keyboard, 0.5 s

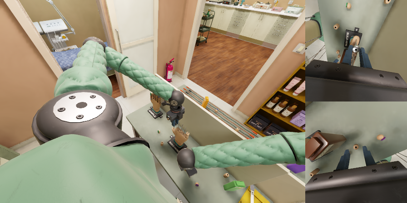R 202 779 208, 24 97 9, 37 0 -93, 37. L 144 670 439, 9 99 -11, 80 0 60, 21. Base. Head 53 46. Camera 1676, 0 73 69, 100 0 0

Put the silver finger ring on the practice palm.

R> a1 f9 L> a1 x21
